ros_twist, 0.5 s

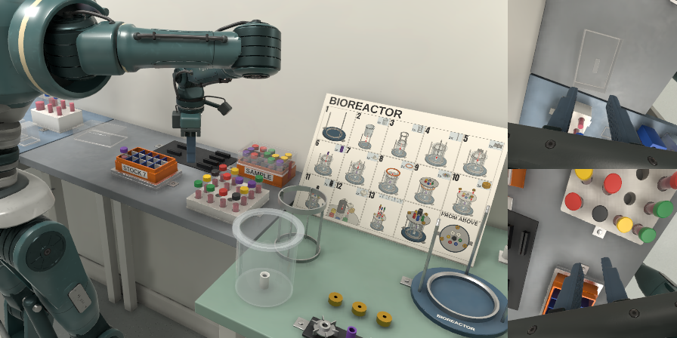R 349 -247 105, 1 1 -100, -81 -58 -1, 25. L 467 216 202, 0 0 -100, -99 -16 0, 40. Base. Camera -475 -871 578, 79 42 -44, 49 -87 5

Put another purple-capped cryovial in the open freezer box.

right_twist: {linear: {x: 0.030, y: -0.237, z: -0.011}, angular: {x: -0.01, y: 0.01, z: -0.17}}
right_gripper: {position: 0.025}
left_twist: {linear: {x: 0.000, y: 0.000, z: 0.000}, angular: {x: 0.00, y: 0.00, z: 0.00}}
left_gripper: {position: 0.040}
cmd_vel: {linear: {x: 0.000, y: 0.000}, angular: {z: 0.000}}
